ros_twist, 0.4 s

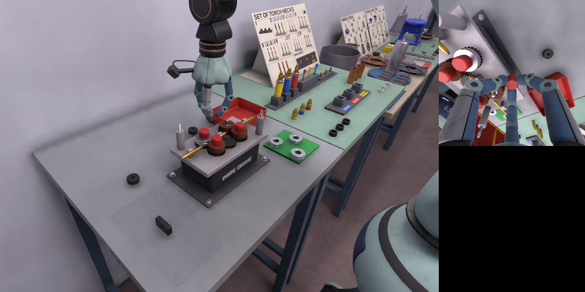R 494 47 128, 0 0 -100, 49 -87 0, 18, tips 0 -17 146, 15 8 146, -14 8 146. Base. Camera 68 484 467, 54 -60 -59, -73 -68 3

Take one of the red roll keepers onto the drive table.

twist: {linear: {x: 0.141, y: 0.016, z: -0.200}, angular: {x: 0.00, y: 0.01, z: -0.02}}
gripper: {position: 0.003}
thumb: {thumb_x: 0.000, thumb_y: 0.000, thumb_z: 0.000}
index: {index_x: 0.000, index_y: 0.000, index_z: 0.000}
middle: {middle_x: 0.000, middle_y: 0.000, middle_z: 0.000}
cmd_vel: {linear: {x: 0.000, y: 0.000}, angular: {z: 0.000}}
